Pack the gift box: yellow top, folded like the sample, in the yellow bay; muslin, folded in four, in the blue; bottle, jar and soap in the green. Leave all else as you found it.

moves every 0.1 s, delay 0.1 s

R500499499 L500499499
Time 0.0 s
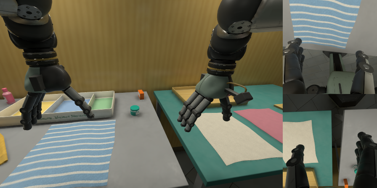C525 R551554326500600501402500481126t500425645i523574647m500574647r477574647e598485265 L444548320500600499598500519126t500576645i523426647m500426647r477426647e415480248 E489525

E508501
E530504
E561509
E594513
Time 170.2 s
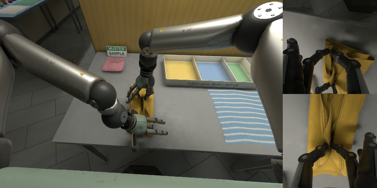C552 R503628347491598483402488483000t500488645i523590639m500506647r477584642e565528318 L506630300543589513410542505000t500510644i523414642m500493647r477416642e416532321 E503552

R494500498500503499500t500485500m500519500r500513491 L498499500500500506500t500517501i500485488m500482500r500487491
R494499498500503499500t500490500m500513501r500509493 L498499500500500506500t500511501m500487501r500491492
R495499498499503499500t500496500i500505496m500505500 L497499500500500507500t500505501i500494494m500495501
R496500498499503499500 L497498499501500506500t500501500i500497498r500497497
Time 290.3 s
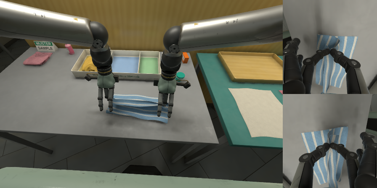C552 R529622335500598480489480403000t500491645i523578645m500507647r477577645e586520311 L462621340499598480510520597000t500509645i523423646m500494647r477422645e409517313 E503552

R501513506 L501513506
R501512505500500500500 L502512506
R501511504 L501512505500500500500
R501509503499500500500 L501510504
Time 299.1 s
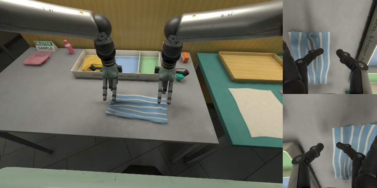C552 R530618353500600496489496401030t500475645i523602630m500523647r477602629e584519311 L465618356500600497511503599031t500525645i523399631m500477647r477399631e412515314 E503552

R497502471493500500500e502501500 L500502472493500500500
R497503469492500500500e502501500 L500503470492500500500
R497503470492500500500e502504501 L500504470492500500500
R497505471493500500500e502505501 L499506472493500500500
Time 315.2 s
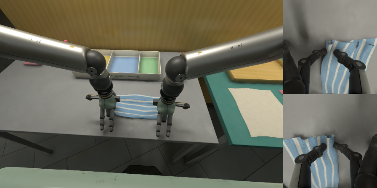C552 R527633322500600503491503400012t500484645i523600632m500515646r477603629e592527311 L463634328500600500511500599013t500517644i523399630m500487647r477398629e402524313 E503552

Rt500504500m500496500 Lt500496500m500505500
Rt500504500m500496500 Lt500495500m500506500
Rm500496500 Lt500495500m500506500
Rt500503500m500496500 Lm500506499
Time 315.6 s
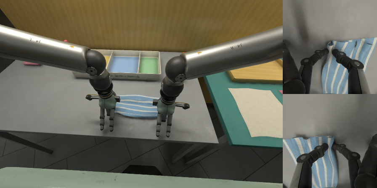C552 R527633322500600503491503400004t500488644i523600632m500510646r477603629e592527311 L463634328500600500511500599005t500513645i523399630m500491647r477398629e402524313 E503552

R500503499t500503500m500495500 Lt500495500m500507499
Rt500504500m500495500 Lt500499500m500507499
Rt500499500m500495500 Lm500507499
R501502499m500497500 Lt500490496i500501500m500516492r500502502
Rt500509496i500501499m500486493r500498502 L500502499t500480491i500503502m500528483r500505504
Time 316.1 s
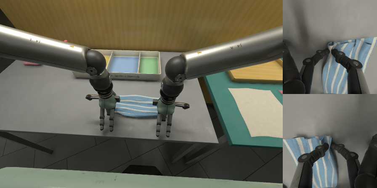C552 R527633323500600503491503400002t500488645i523600632m500508647r477603629e592527312 L463633328499600500511500599002t500513646i523399630m500493648r477398629e402524313 E503552

Rt500519491i500498501m500474484r500495504 Lt500473485i500506505m500537473r500506505
Rt500525487i500495504m500465476r500494505 Li500505504r500506505
Ri500494504r500494505 Lt500475486i500504503r500506505
Ri500496503r500494505 L499502499i500504502r500507505
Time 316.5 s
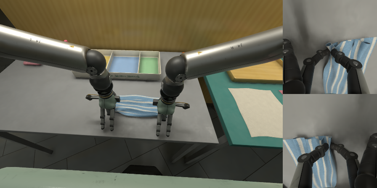C552 R527633322500600503491503400000t500490644i523594636m500507646r477598633e592527311 L463633328499600500511500599000t500511645i523407637m500494647r477404634e402524313 E503552

R500502499i500498502r500494505 Lr500507505
Rr500493505 Li500501500r500507504
Ri500499500 Lr500507504
R500503499 Li500497498r500507504
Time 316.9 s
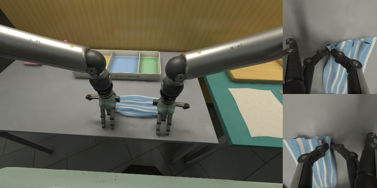C552 R527633323500600503491503400000t500490644i523589640m500507646r477591639e592527312 L463634328500600500511500599000t500511645i523415642m500494647r477412640e402524313 E503552

Ri500497502r500498501 L500503498r500507504
Ri500495503r500498501 Lr500506503
R500502499r500497501
Ri500498501r500496502 L499502499
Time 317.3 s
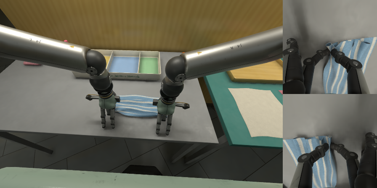C552 R527633323500600503491503400000t500490644i523585642m500507646r477587641e592527312 L463634328500600500511500599000t500511645i523415643m500494647r477420644e402524313 E503552

Ri500498501r500496502 Lr500502501
Rr500495503
Ri500498501
hold
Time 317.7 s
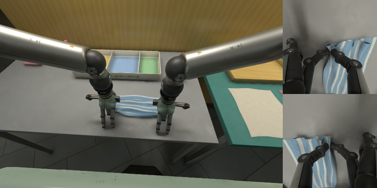C552 R527633323500600503491503400000t500490644i523583643m500507646r477582644e591527312 L463634328500600500511500599000t500511645i523415642m500494647r477422645e401524313 E503552

hold
Ri500499500
hold
Ri500498501
Ri500497501
R500499499 L500498499
R501492501499500500500 L499491500
R501484503498500500500i500499500 L500484502500499500500
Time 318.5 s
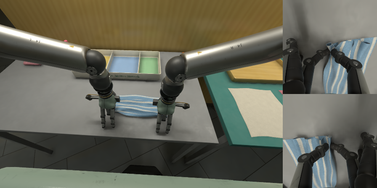C552 R527633322500600503491502400000t500490644i523578645m500507646r477580645e592526311 L463633327499600500511500599000t500511645i523415642m500494647r477422645e401524312 E503552

R501480504 L500480503500498499500
R501478505499500500500 L500478504
R501477507499500500500 L500476507500499500500
R501475511 L500475510
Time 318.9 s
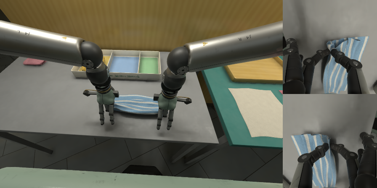C552 R528624325500600500491500400000t500490644i523577645m500507646r477580645e593521309 L463624330500600500510500600000t500511645i523415642m500494647r477422645e400519309 E503552

R502474514 L500474514
R501473517 L500473517500499500500e505485496
R501472519499499500500 L501472519
R501473520e493483495 L500472519
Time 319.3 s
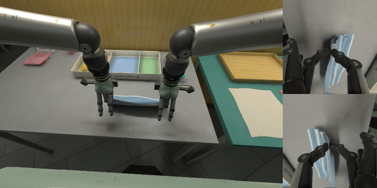C552 R528613332500600500491500400000t500490644i523577645m500507646r477580645e593515306 L463613337500600500508500600000t500511645i523415642m500494647r477422645e401513307 E503552

R501474520e489477493 L500473520
R502475522501500499500e487478493 L500475522500499500500
R501478524e486485497 L500478524
R501483523e488492500 L501483523
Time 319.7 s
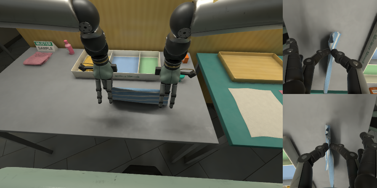C552 R529601342500600500492500400000t500490644i523577645m500507646r477580645e588506304 L463602346500600499507501600000t500511645i523414642m500494647r477422645e404508307 E503552

R501486523 L501486523
R502489522 L500488522
R501490520 L500489520
R501491517 L500490517
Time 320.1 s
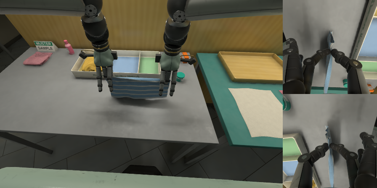C552 R529596352500600500492500400000t500490644i523577645m500507646r477580645e583504304 L463596357500600499507501600000t500511645i523414642m500494647r477422645e410506308 E503552

R501491515 L501491515e515494503
R501493511 L501493511e514493501
L501496504
hold
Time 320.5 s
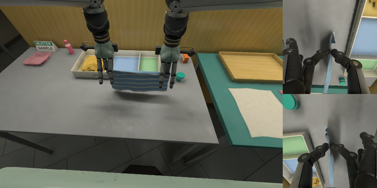C552 R529593358501600500492500400000t500490644i523577645m500507646r477580645e580504305 L464593363500600499507501600000t500511645i523414642m500494647r477422645e414504308 E503552

hold
hold
R500499499500500501500
hold
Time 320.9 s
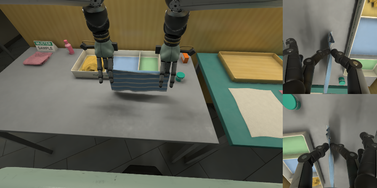C552 R529593358500600500492500400000t500490644i523577645m500507646r477580645e580504305 L464593363500600499507501600000t500511645i523414642m500494647r477422645e414504308 E503552

hold
hold
hold
hold
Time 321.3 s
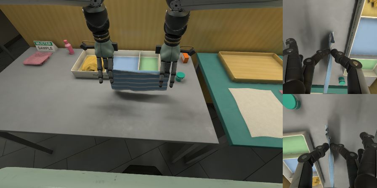C552 R529593358500600500492500400000t500490644i523577645m500507646r477580645e580504305 L464593363500600499507501600000t500511645i523414642m500494647r477422645e414504308 E503552

hold
hold
L500499499
hold
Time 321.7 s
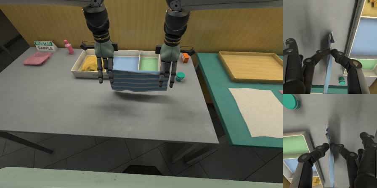C552 R529593358500600500492500400000t500490644i523577645m500507646r477580645e580504305 L464593363500600499507501600000t500511645i523414642m500494647r477422645e414504308 E503552

hold
hold
hold
hold
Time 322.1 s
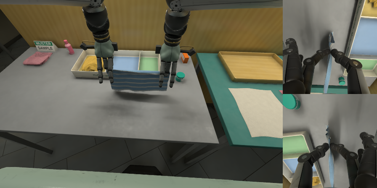C552 R529593358500600500492500400000t500490644i523577645m500507646r477580645e580504305 L464593363500600499507501600000t500511645i523414642m500494647r477422645e414504308 E503552

R501505497 L500505497
R501511496500499500500 L500511496
R500514495 L500514495
R500514494 L500514494501501500500
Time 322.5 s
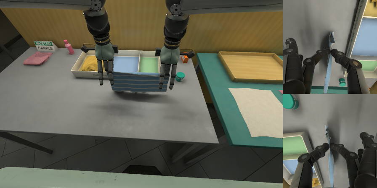C552 R529597357500600500493500400000t500490644i523577645m500507646r477580645e581506306 L463597362500600499507501600000t500511645i523414642m500494647r477422645e413506309 E503552

R500513491501500500500 L500514491
R500513487502500500500 L499513487502500500500
R499513483 L499514484
R499514481502500500500 L499514482502500500500
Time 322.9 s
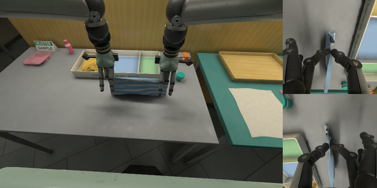C552 R529603352500600501493501400000t500490644i523577645m500507646r477580645e585508306 L463603357500600502508498600000t500511645i523414642m500494647r477422645e409508309 E503552

R500516481502500500500 L499515481502500500500
R499517480502500500500e507504500 L499516479502500500500m500536474
R499517478e506505501 L499518478
R500517477501500500500 L499519478501500500500
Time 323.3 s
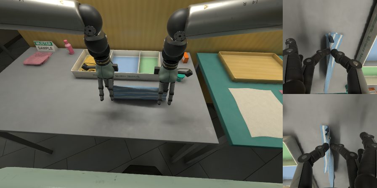C552 R528611344500600504493504400000t500490644i523577645m500507646r477580645e588511306 L463611348500600504508496600000t500511645i523414642m500494647r477422645e404512308 E503552

R499518478502500500500 L499518478502500500500
R499518478 L499518478
R500517478501500500500 L499518478501500500500e496507501
R500517479501500500500 L499517479501500500500e497506501
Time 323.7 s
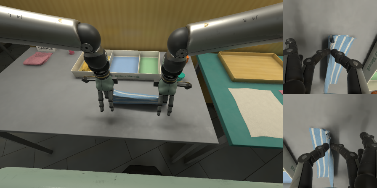C552 R528619335500600506493506400000t500490644i523577645m500507646r477580645e591515307 L462619339500600506508494599000t500511645i523414642m500494647r477422645e400515308 E503552

R499516480 L498515480501500500500
R499514481501500500500 L499514481501500500500
R499513482 L499513482501500500500
R500512483 L499512483
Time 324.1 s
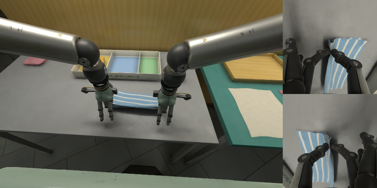C552 R527626327500600508493508401000t500490644i523577645m500507646r477580645e591518309 L462626331500600508508492599000t500511645i523414642m500494647r477422645e399518309 E503552

R500510485 L499510485
R499508486 L499509486
R499507486e497503502 L499508487
R499506488499500500500e498502502 L499506488499500500500
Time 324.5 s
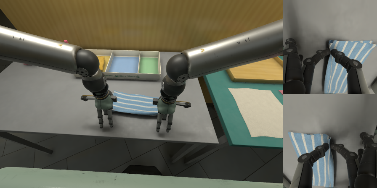C552 R527630321500600507493507401000t500490644i523577645m500507646r477580645e590520310 L461630325500600508508492599000t500511645i523414642m500494647r477422645e398521309 E503552

R500503493e499501501 L499503492
hold
hold
R500499499
Rt500523487m500466477r500501499 Li500497498m500536475
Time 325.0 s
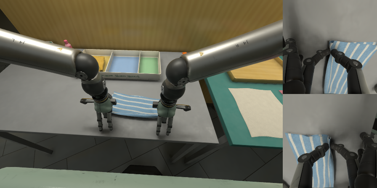C552 R527631319500600507493507400000t500490644i523577645m500507646r477580645e589520310 L461631324500600507508493599000t500511645i523414642m500494647r477422645e398522309 E503552

Rt500514492i500507497m500476485r500506496 L500499499499499500500t500484492i500496497m500525484r500493497
R501500499499500500500t500497498i500514493m500499496r500512493 L501499499497499500500t500501498i500489492m500501495r500483490
R501500498497500500500t500485501i500518489m500516500r500514492 L501499499496500501500t500514500m500483499r500482489
R500500497495500500500t500483501m500520501r500513491 L500499497496500501500t500517501i500485488m500480500r500487491
R499499496495500500500i500512491r500510492 L500499495496500500500m500481502r500489491
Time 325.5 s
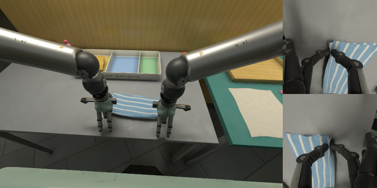C552 R527631319500600503493503400012t500483644i523592637m500513645r477593637e590521310 L461631324500600503508497600011t500516644i523406636m500488645r477406636e398522310 E503552

R499499494496500500500t500493501m500508501r500508493 L499499494496500500500t500507501i500493494m500491501
R499499491496500500500i500506496 L499499492495500500500t500503500m500498500
R500499490495500501500 L499499490495500500500
R500499490495500501500 L499500489496500500500e501498500
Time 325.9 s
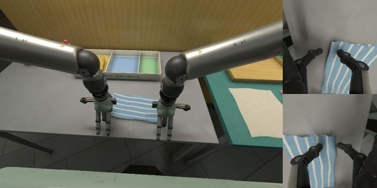C552 R526631316500600496493497400034t500473645i523603629m500525647r477602630e590522310 L460631321500600496507504600034t500527645i523398630m500475647r477398629e398522310 E503552

R499499489496500500500 L500500489496500500500
R499499488497500500500 L500499488496500500500
R499499488497500500500i500502498 L499498488497500500500
R499497489 L499496489
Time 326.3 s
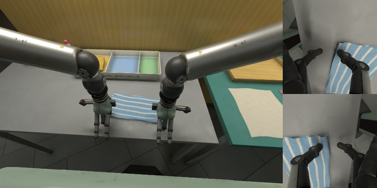C552 R526631311499600491493491401035t500473645i523601631m500526647r477602629e590523311 L460631316500599490507510599034t500527645i523397629m500475646r477398629e397522309 E503552

R500495490 L500494490
R500490492 L500491492
R500486495 L500486495
R500481499501500500500 L500481499501500500500
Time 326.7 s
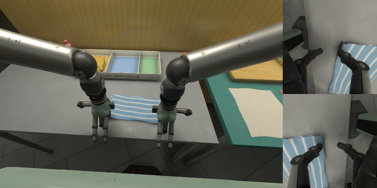C552 R526628308499599490493490401035t500473645i523601631m500526647r477602629e591520309 L460628312500599489508511599034t500527645i523397629m500475646r477398629e396520307 E503552

R501479503502500500500 L501478503502500500500
R501480507502500500500 L501479507502500500500
R501482509502500500500 L501482508502500500500
R501489506 L502489506
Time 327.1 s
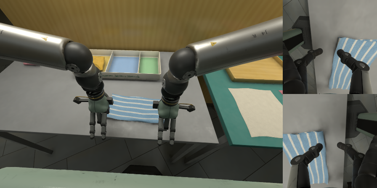C552 R526620310499600492493492401035t500473645i523601631m500526647r477602629e593515307 L460619315500600492507508599034t500527645i523397629m500475646r477398629e395515305 E503552

L501496502
hold
hold
R498499500501504500500e496497500 L502499502500504500500
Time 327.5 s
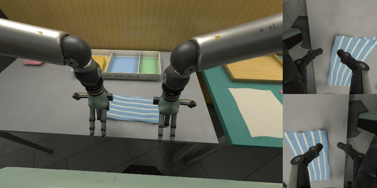C552 R526618311499600493493493401035t500473645i523601631m500526647r477602629e593515306 L460618316500600493508507599034t500527645i523397629m500475646r477398629e395515304 E503552

R496499500501508500500 L505499505500507500500
R494499500501509500500 L506500507500509500500
R494500500501509499500 L507500507500510499500
R494500501502510499500 L507499507500510499500e509497504
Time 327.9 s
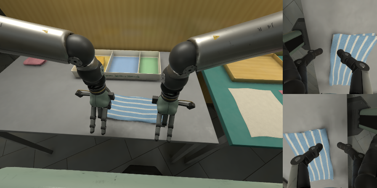C552 R524618312499600494482494402035t500473645i523601631m500526647r477602629e590514307 L462618319499600493518507598034t500527645i523397629m500475646r477398629e398514306 E503552

R494499501502511500500 L507498507499510499500e510496504
R494498500502511500500 L508498508499511499500
R493499500502512500500 L508499509500512499500
R492499501502513500500 L509499510500513499500
